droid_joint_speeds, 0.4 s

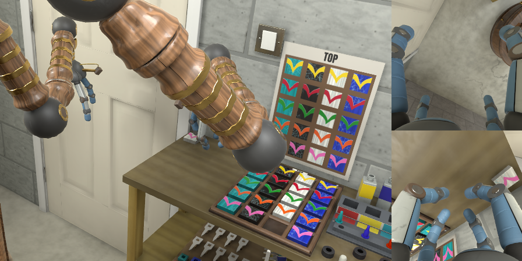R joints 37 47 -81 98 41 -96 43, 683 -93 873, 14 2 -99, 98 15 15, 48, tips 0 -34 179, 34 0 179, 0 34 179, -34 0 178. L joints -40 24 79 113 -26 -116 41, 519 435 854, 0 0 -100, 0 -100 0, 195, tips 0 110 179, 110 0 179, 0 -110 179, -110 0 179. Torso joints 422. Base. Camera -280 -710 1461, 73 52 -44, 61 -78 10

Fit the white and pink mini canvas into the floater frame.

[-0.60, 0.08, 0.15, -0.49, -0.09, 0.28, 0.14, 0.75, 0.000, 0.000, 0.000, 0.000, 0.000, 0.000, 0.000, 0.000, 0.000, 0.000, 0.000, 0.000, 0.00, 0.00, 0.00, 0.00, 0.00, 0.00, 0.00, 0.00, 0.000, 0.000, 0.000, 0.000, 0.000, 0.000, 0.000, 0.000, 0.000, 0.000, 0.000, 0.000, 0.001, 0.000, 0.000, 0.000]
